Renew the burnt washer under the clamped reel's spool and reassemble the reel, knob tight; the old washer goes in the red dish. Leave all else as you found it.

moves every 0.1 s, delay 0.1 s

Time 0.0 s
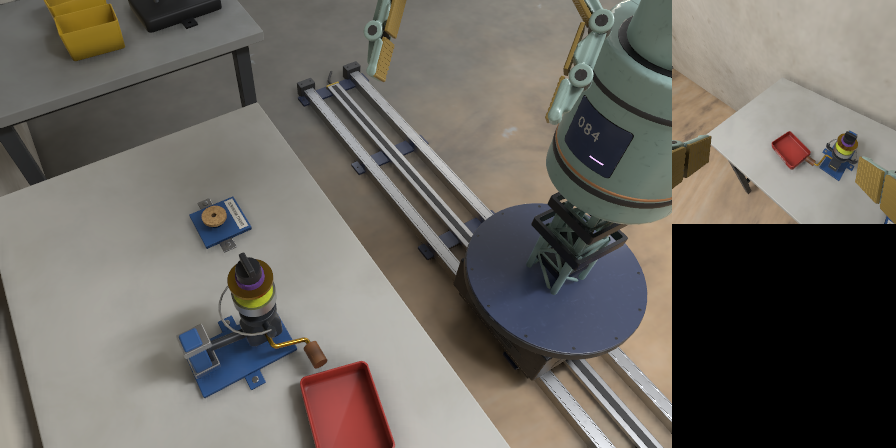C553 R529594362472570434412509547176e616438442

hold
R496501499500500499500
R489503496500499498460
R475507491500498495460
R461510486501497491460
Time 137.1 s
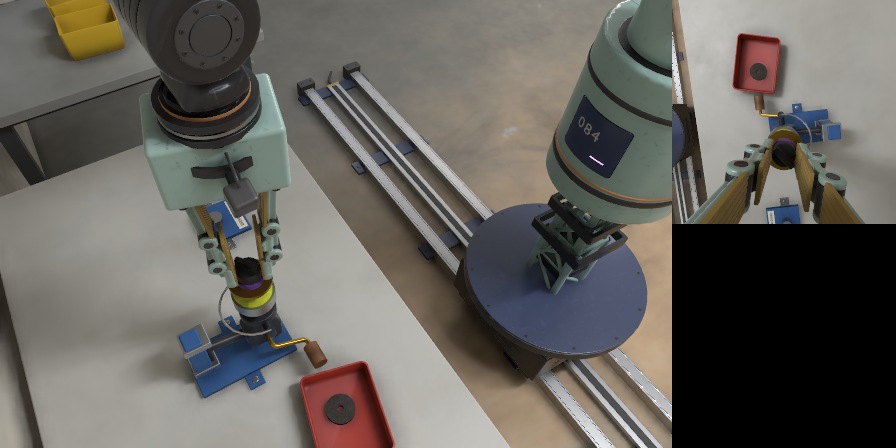C553 R471640342500600500401500489030e548481392

R499500501500543500500
R499500500500544500500
R499500499500544500500
R499500500500544500511
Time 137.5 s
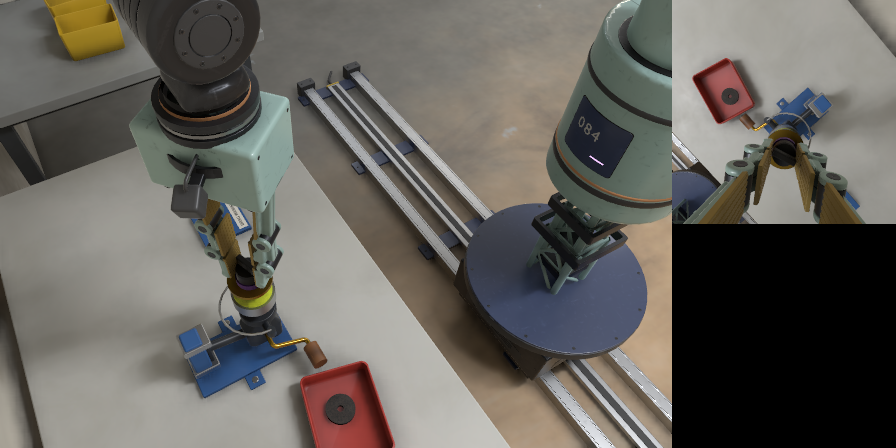C553 R471640342500600500412500548031e548481392

R500500501500534500500
R500500501500517500500
hold
hold
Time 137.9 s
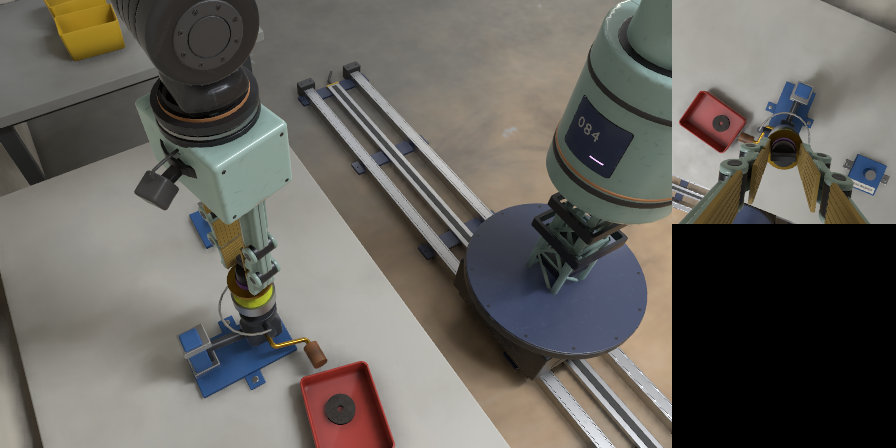C553 R470640343500600500430500572043e548481392

hold
R500499500500500500540
R500491500500500500540
R501481500500500500538
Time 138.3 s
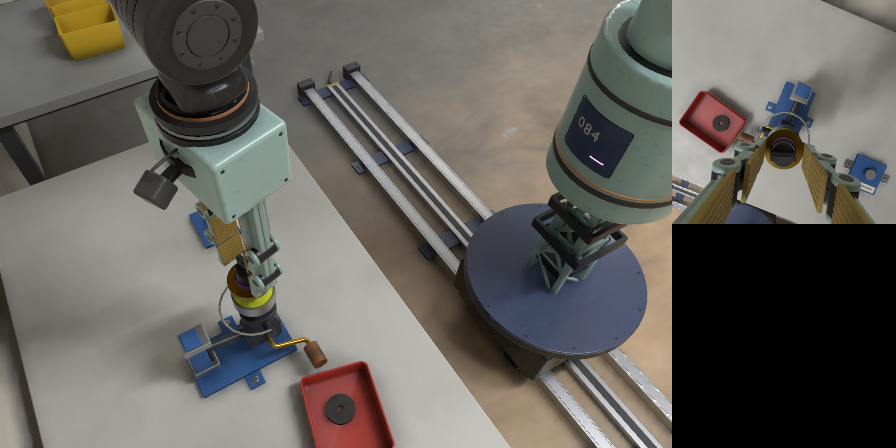C553 R470640343500600500431500572058e548481392

R506465503
R512453507
R522449514
R528456518
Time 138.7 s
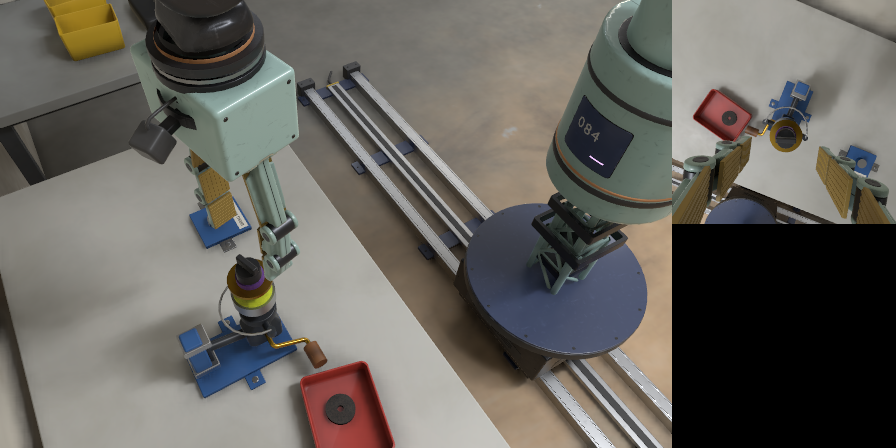C553 R475622345499600500431500572089e558471398

R525470517
R518481512
R509493506
hold
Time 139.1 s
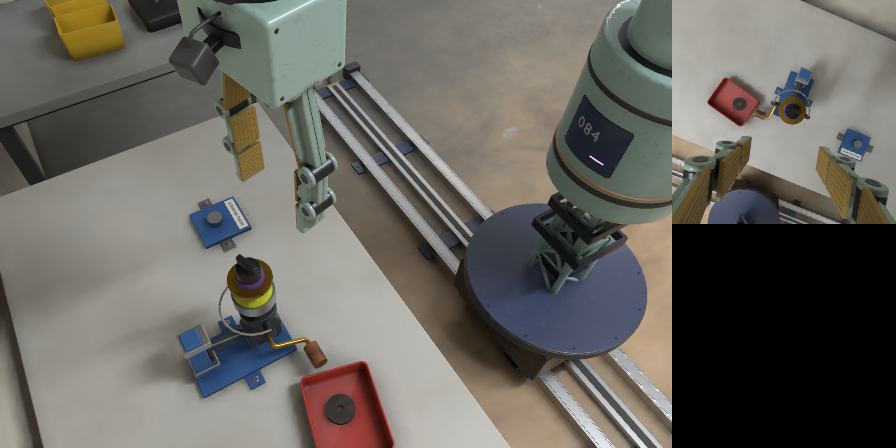C553 R483613350499600499431500572089e567463404

hold
hold
hold
hold
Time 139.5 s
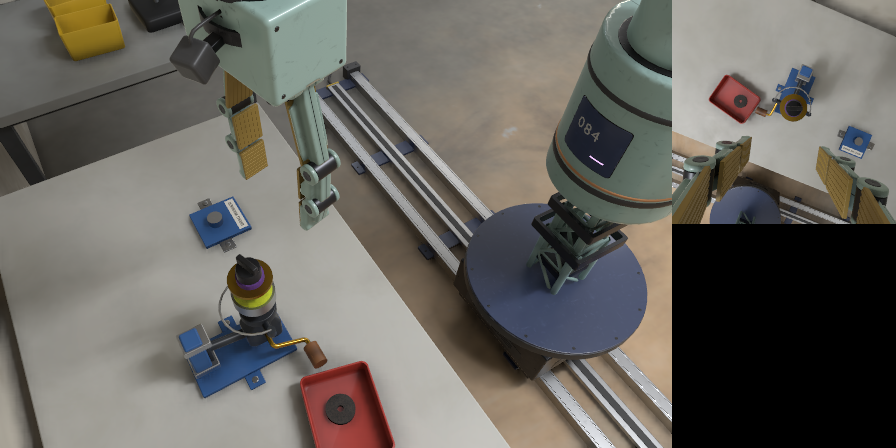C553 R483613351500600500430500572089e567464404

hold
hold
hold
hold
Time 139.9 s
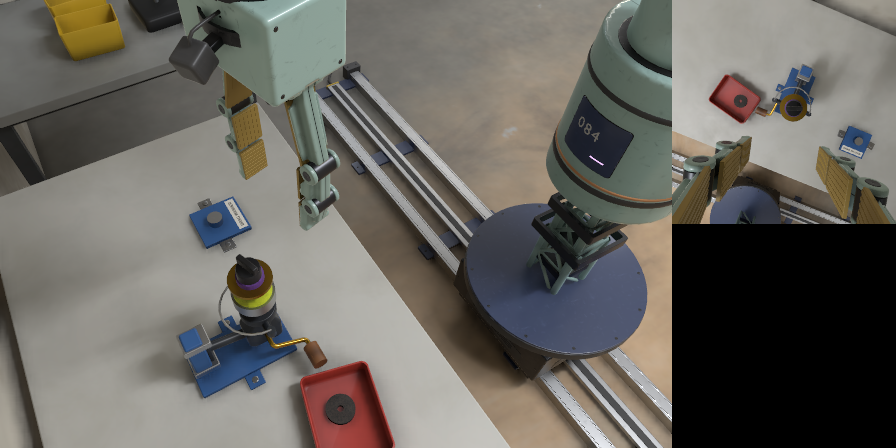C553 R483613350500600500430500572089e566464404

hold
hold
hold
hold
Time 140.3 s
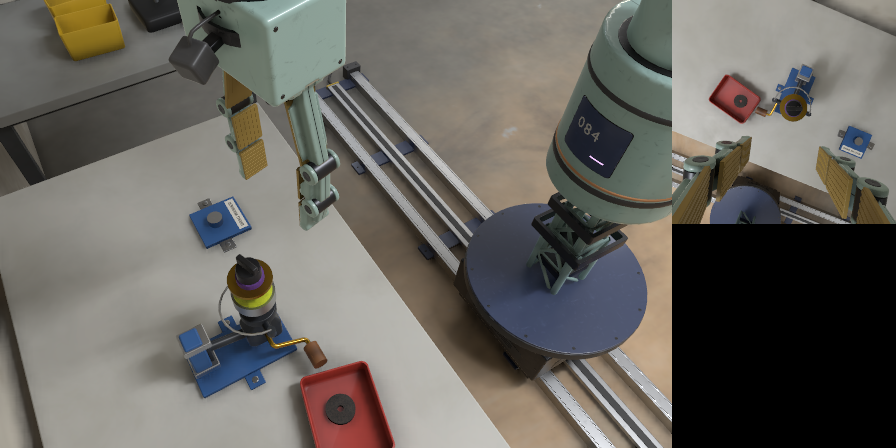C553 R483613350500600500430500572089e566464404

done
